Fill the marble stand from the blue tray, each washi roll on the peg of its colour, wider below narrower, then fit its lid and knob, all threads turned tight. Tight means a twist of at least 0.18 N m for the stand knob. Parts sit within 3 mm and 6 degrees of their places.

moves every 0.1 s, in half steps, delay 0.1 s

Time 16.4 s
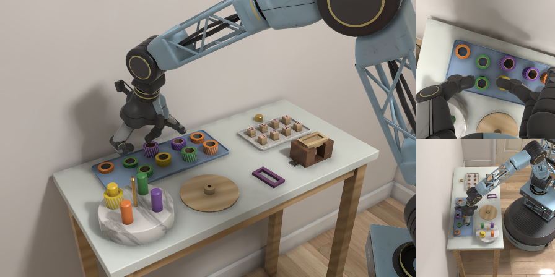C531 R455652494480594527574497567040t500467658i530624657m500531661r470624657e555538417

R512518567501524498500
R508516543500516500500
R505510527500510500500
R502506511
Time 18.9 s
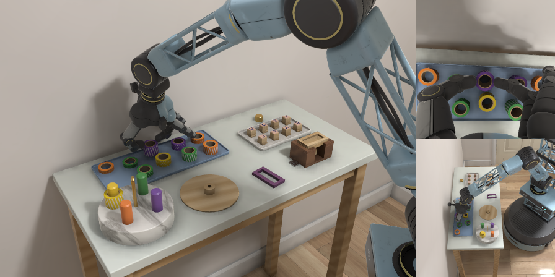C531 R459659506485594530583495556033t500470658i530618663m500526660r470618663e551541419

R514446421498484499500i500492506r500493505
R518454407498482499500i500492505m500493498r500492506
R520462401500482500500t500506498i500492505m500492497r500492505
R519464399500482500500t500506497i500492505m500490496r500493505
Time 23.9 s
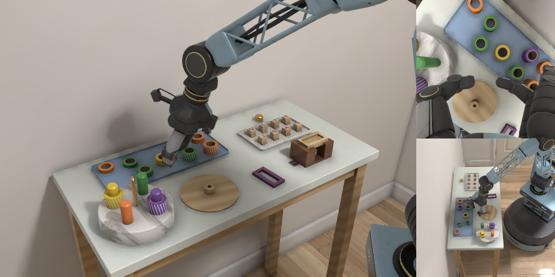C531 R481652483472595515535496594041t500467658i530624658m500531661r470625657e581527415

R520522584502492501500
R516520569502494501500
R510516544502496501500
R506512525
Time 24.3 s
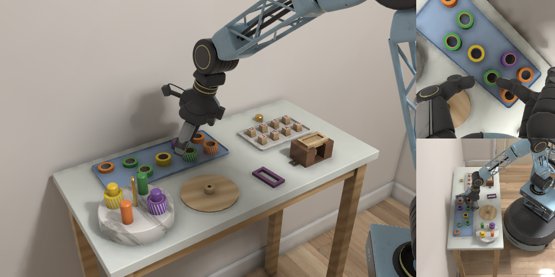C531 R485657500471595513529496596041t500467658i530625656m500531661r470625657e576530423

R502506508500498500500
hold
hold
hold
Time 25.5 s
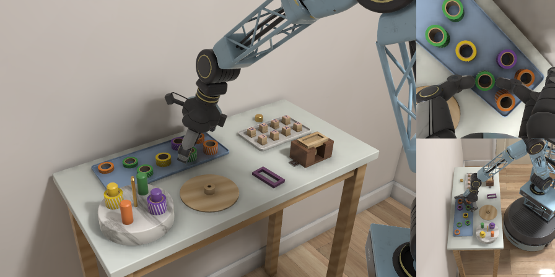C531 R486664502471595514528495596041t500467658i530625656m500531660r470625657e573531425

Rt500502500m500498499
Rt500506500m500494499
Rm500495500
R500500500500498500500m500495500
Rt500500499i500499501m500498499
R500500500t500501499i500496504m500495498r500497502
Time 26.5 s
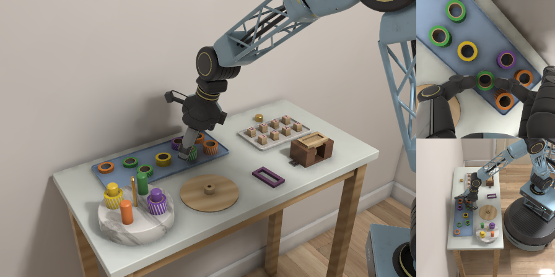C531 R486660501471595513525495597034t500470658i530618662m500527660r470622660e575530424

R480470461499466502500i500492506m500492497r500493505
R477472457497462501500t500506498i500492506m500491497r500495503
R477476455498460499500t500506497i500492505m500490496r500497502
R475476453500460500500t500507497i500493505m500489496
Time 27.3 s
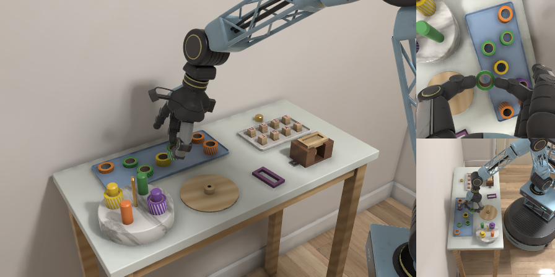C531 R476649482469595496471495596033t500470658i530603672m500527660r470606671e579529423

R475478453500462500500t500510496i500495502m500485494
R475478453500460500500
R476478452498460499500t500510495i500495502m500484493r500502498
R475478453498462499500
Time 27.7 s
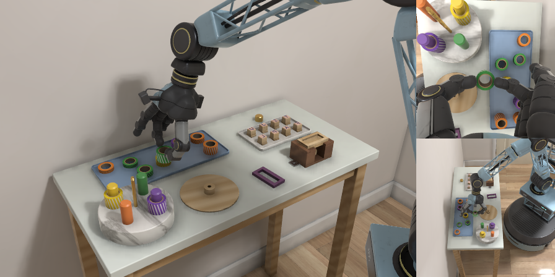C531 R471645472471595487445495583033t500470659i530598674m500527661r470606671e578529423

R474478451499462502500
R476480452499462502500i500498501r500504497
R476482452498462499500
R474486451498462499500
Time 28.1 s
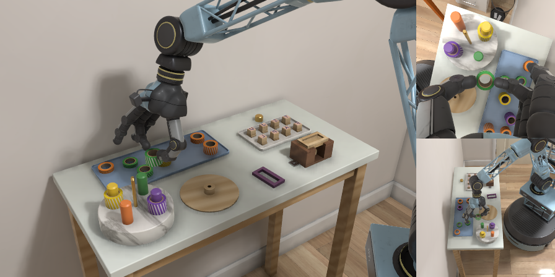C531 R466640462476595479424495564033t500470658i530596675m500527661r470602674e575530423

R475490453498464499500
R480496461500470500500
R487504473499478502500
R492508486499486502500
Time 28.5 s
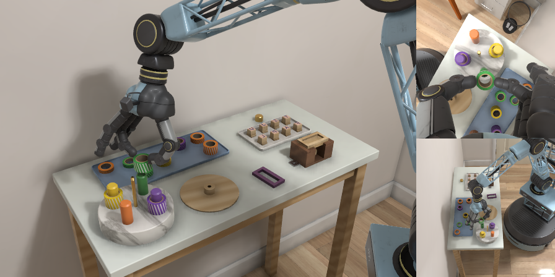C531 R461639452483595474410496544033t500470658i530595676m500527661r470602674e571532424

R498506496
Rt500509496i500499501m500486494
Rt500506497i500498501m500491496r500505497
Rt500505498m500492497
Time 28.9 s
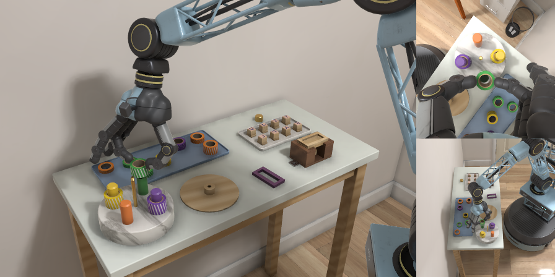C531 R460640451483595473408495540033t500470658i530595676m500527661r470602674e570532424

Ri500499500
R502506501r500504497
R503516502i500501500
R503524502
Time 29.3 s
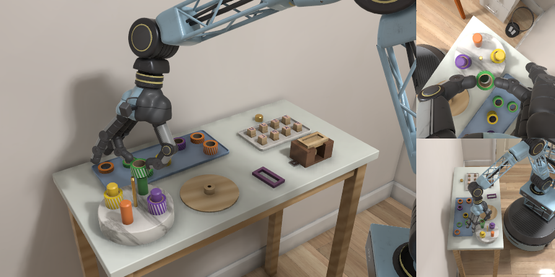C531 R461641451483595473408495540033t500470659i530593677m500527661r470605672e570532425

R502530501
R500546500
R498558499
R498548499
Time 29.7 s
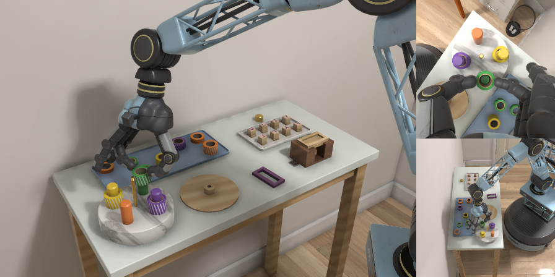C531 R461649451483595473408496540033t500470659i530594677m500527661r470602674e567534426

R501530498500500500500
R502514501
hold
Rm500491496
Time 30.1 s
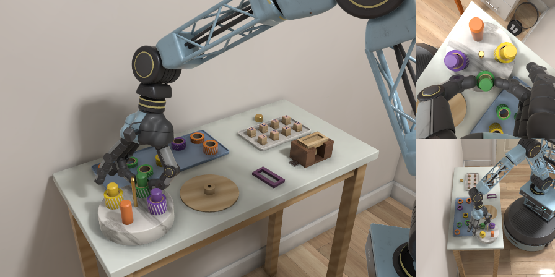C531 R461654451483595472408496540033t500470658i530594677m500527661r470602674e565535427

Rt500506497m500490495
Rt500505498m500492497r500505497
Rt500502499m500497499r500502499
Rt500499500m500501500r500499500
R500502500500502500500r500498501
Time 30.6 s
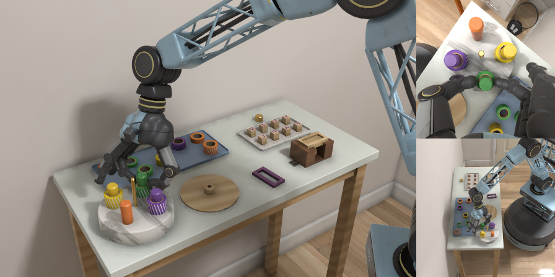C531 R461654451483595472408496540034t500470658i530594677m500527661r470603673e565535427

R500498500t500498500
R500488500m500502500r500501500
R502474501t500497500i500510495m500504500r500507496
R509458513500504500500i500517491r500512492
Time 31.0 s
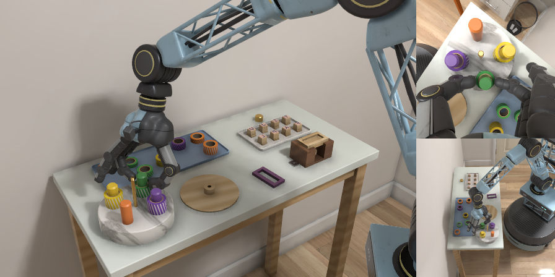C531 R461652452483595473409496541037t500468658i530596676m500529661r470604673e567534426

R521454530500512500500i500523486m500502500r500512492
R537472557500520500500i500519487r500515488
R552498578498526499500i500512491
R558514588498528499500i500507494r500509493
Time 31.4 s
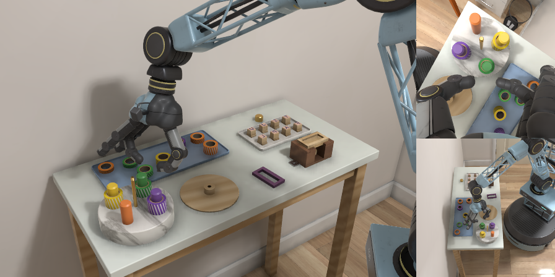C531 R468646462480595475415496553041t500467658i530620661m500531661r470617664e573532426

R560518588501530498500i500504496r500509492
R559518587501530498500i500502498r500505496
R560518588501530498500i500504496r500503497
R558518588503528499500i500503497
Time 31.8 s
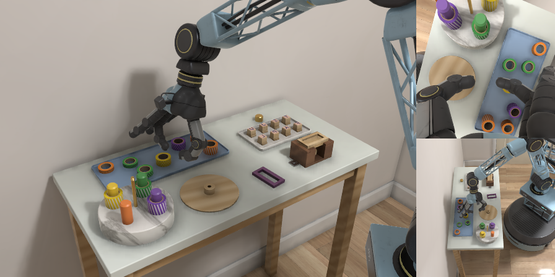C531 R481650481475595480429496570041t500467658i530621661m500531661r470624658e577531429

R559520587503528499500i500505496r500501499
R559520587500530500500i500503497
R558520584500530500500
R552518575501526498500i500505496
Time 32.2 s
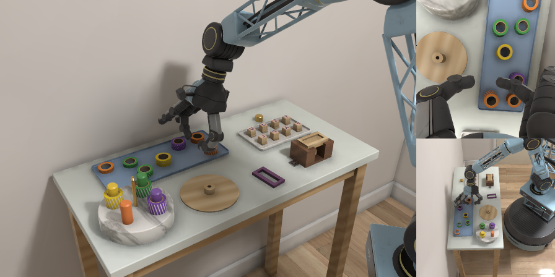C531 R494654500471595486445496584041t500467658i530620661m500531661r470625657e579531433

R541518562501522498500i500503497
R528516541501514498500i500505496
R517512522503508499500i500502498
R506504509i500501499
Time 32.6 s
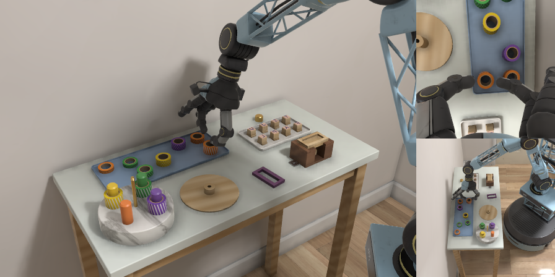C531 R500658509471595489455496589041t500467658i530624657m500531661r470625657e579532436

R501500503500502500500
hold
hold
R500512500
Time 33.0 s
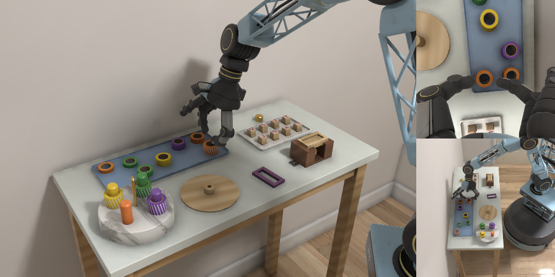C531 R500658510471595490456496590041t500467658i530624657m500531661r470625657e579532437

R500526500502498501500
R500530500
R501524498
R501514498
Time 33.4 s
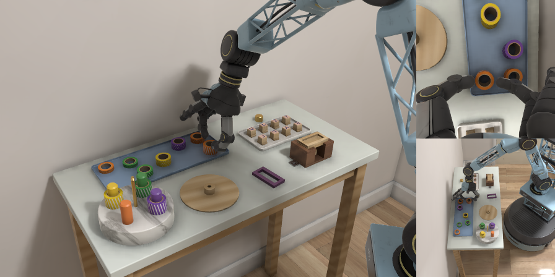C531 R500663510470595490456495589041t500467658i530624657m500531661r470625657e577533438

hold
R502500501
hold
R500500500
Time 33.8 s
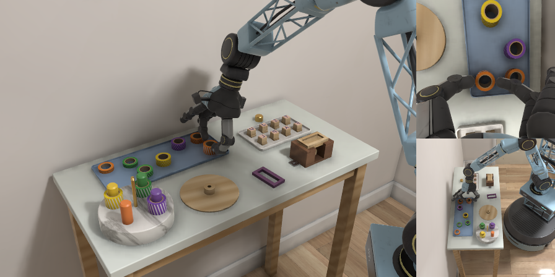C531 R501664510470595490456496589041t500467658i530624657m500531661r470625657e577533439

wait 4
Rt500504500m500496500
Rt500506500m500494500
hold
R500498500500498500500t500499500m500498500
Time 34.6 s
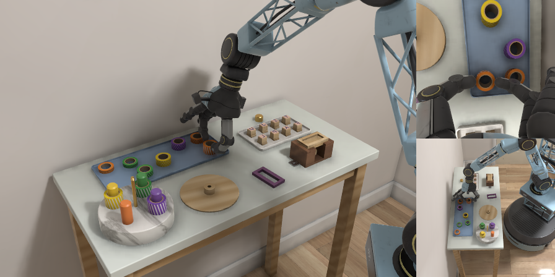C531 R501664510470595490456495589035t500470658i530624657m500528661r470625657e577533439

Rt500502498i500498502m500494497r500498502
R500498500500498500500i500495505r500494505
R498488499t500503499i500493506m500495498
R497472493500496500500t500504499m500494498r500495504
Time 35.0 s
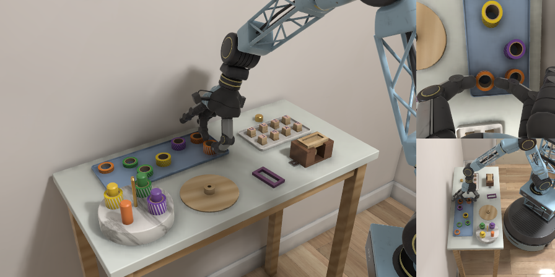C531 R500663510470595490454495589033t500470658i530621661m500526660r470620661e578533438

R487454473500488500500i500496503m500493498r500494505
R472444447500480500500t500505498i500495504m500492497r500493505
R458448424501474498500t500506498i500494504m500491497r500493505
R453456413501472498500
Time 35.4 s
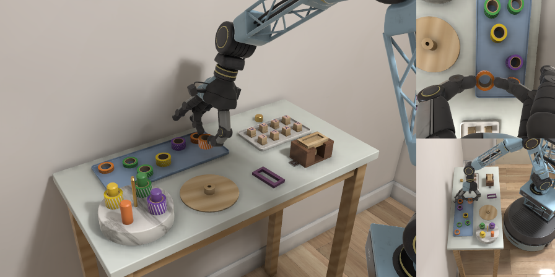C531 R495652500472595486443495582033t500470658i530614665m500526660r470613666e581530432

R450462407500472500500t500507497i500495503m500490495r500494504
R451466405499472502500t500508497i500494504m500488495r500494504
R449468404498470499500i500493504r500494504
R448468406498470499500t500509496i500493504m500487494r500495503
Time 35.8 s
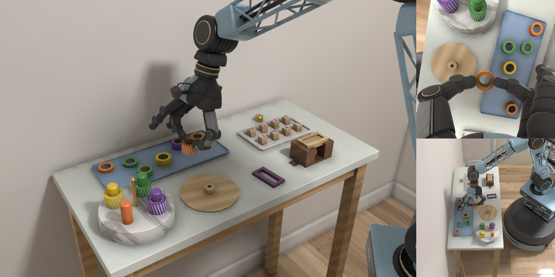C531 R484645480476595481427495568033t500470658i530607670m500526661r470607670e582529426

R448466406500472500500i500494503m500486494r500496502
R451466405499472502500t500510496i500494503m500485493r500497502
R449466404497472501500i500494503m500484493r500496502
R448468406498470499500i500495503r500495502
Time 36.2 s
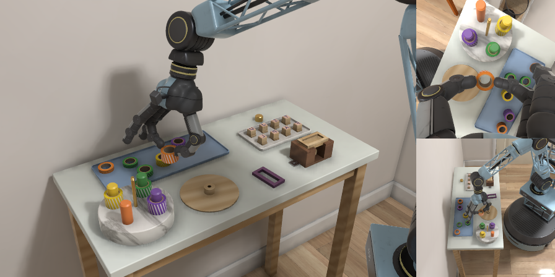C531 R473638459480595476414495552033t500470658i530600674m500526661r470602673e580528422

R448468406500470500500
R449470404499472502500t500510495i500497502r500496502
R448478403497472501500
R450492407498472499500i500498501r500497501
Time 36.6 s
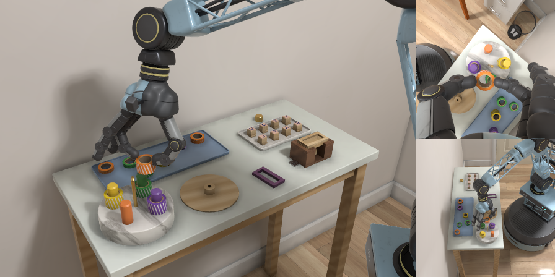C531 R463632439486595473405495532033t500470658i530596676m500526661r470597675e575529420

R457518423500474500500
R471540444499478502500
R483542470499486502500
R495532490499492502500
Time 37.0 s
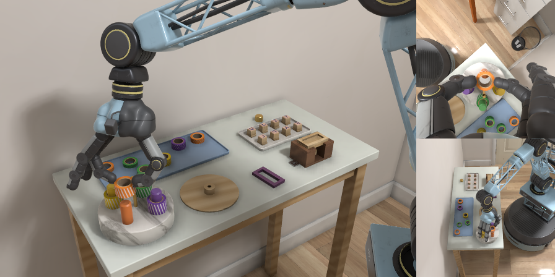C531 R456638426491595471401496516033t500470658i530595676m500526661r470595676e568532419

R500514500499496502500
hold
hold
hold
hold
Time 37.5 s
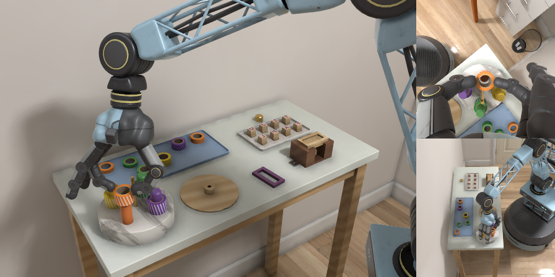C531 R456640426491595470401495515033t500470658i530595676m500526661r470595676e567533420

hold
hold
R502500501
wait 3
R499508497
R499516497
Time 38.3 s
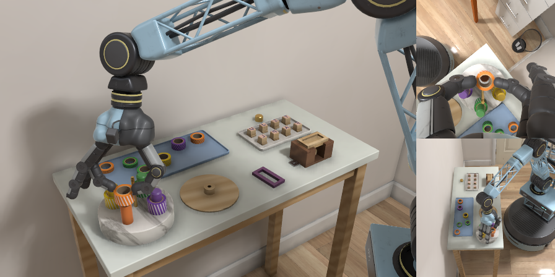C531 R456640426491595470401495515033t500470658i530595676m500526661r470595676e567533420

R499526497
R500532500
R500546500
R500556500
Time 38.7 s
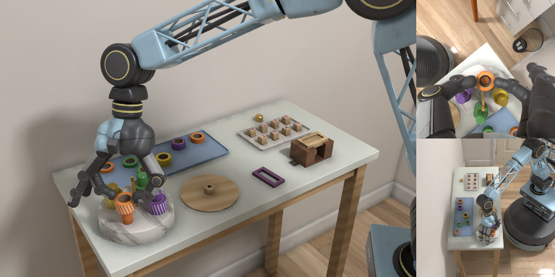C531 R456647426491595470401495515033t500470658i530595676m500526661r470595676e565534421

R500548500
R500530500
R501512498
hold
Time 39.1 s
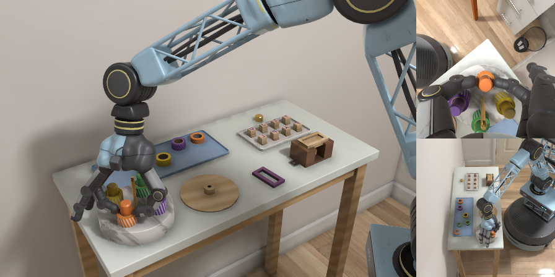C531 R456654426491595470401495515033t500470658i530595676m500526661r470595676e562535422

hold
Rt500505498m500491497
R500502500500502500500t500499500m500499500
Rm500501500
R500500500t500499500
R500490500t500498500m500502500
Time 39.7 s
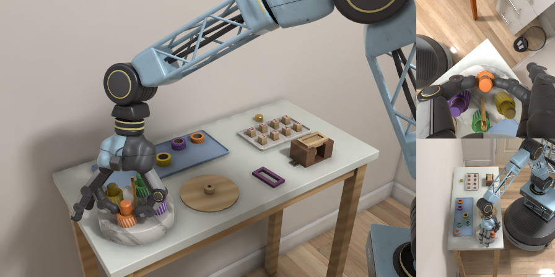C531 R456655426491595470401495515033t500470658i530595676m500526661r470595676e562535422

R500472500500502500500m500502500
R502448501500508500500t500497500i500511494m500504500r500511495
R502434504500514500500t500498500i500517491r500517491
R500432519500524500500i500519489r500517490
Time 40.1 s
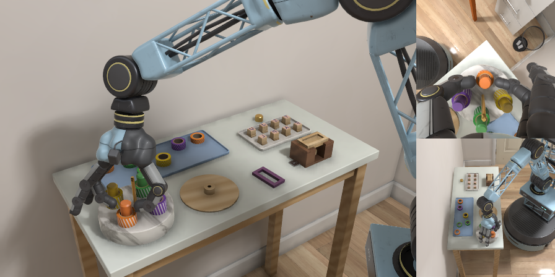C531 R456647426490595471402495519038t500468658i530600674m500529661r470600674e567533420

R501442536500532500500i500515490m500501499r500516489
R502462553498536499500r500513490
R502480565498536499500i500505496r500510492
R502496572501538498500i500505496r500507495
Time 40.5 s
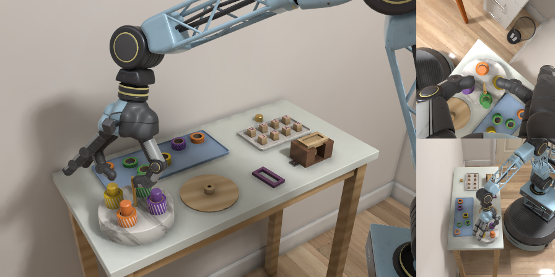C531 R456636435483595474409495542041t500467658i530618663m500531660r470619661e571531419

R502504572500538500500i500505495
R503512570500536500500i500505495
R502518572500536500500i500505496
R501518569500538500500i500503497
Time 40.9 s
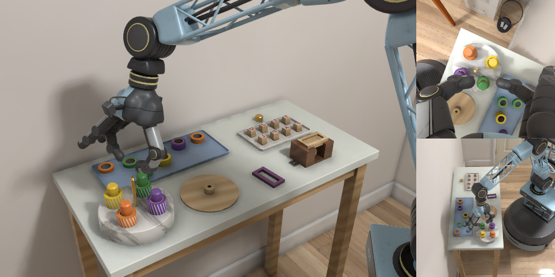C531 R456638450477595479424496565041t500467658i530620661m500531660r470625657e571531422

R501516569502538501500i500505496
R503520570503536499500i500502498
R504522569501536498500
R501526567500538500500
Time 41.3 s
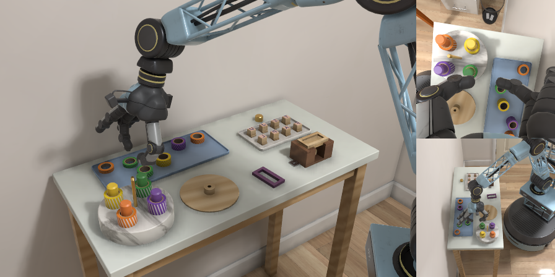C531 R457642465473595486444496583041t500467658i530624657m500531660r470625657e569532424

R502530565502538501500
R501540558502536501500
R501548550502536501500e474512500
R501550536500534500500
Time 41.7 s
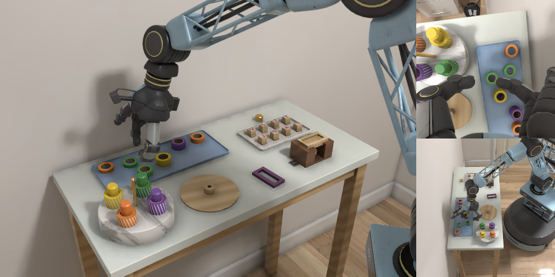C531 R457649479470595494469496595041t500467658i530624657m500531660r470625657e565534425

R501548522501528498500
R500538512503520499500
R501524503502512501500
R501510498502506501500
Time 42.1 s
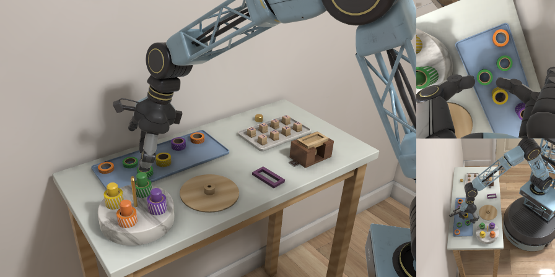C531 R457659483469595500487496599041t500467658i530624657m500531660r470625657e561536425

hold
hold
hold
R500508500
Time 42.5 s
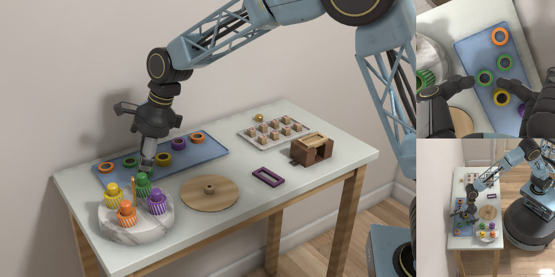C531 R457659483469595501489496599041t500467658i530624657m500531660r470625657e561536425

R500516500
R502526501498500499500
R502528501
R500524500
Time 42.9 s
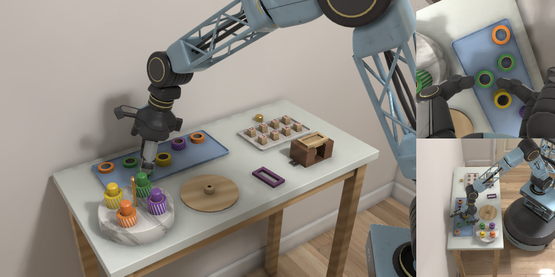C531 R457663483470595500489496599041t500467658i530624657m500531660r470625657e559537426

R500516500
R500508500
hold
hold
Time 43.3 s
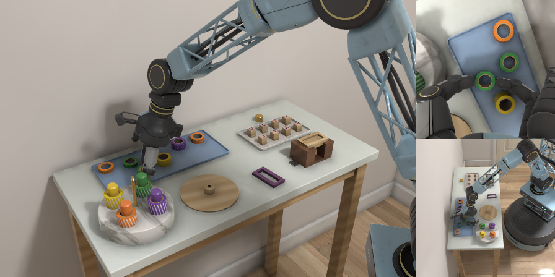C531 R457666483470595500489496599041t500467658i530624657m500531660r470625657e558538426

hold
Rt500504500m500497500
Rt500506500m500495500
R500500500500498500500
Rt500504500m500495500
R500500500500498500500t500500499m500497499
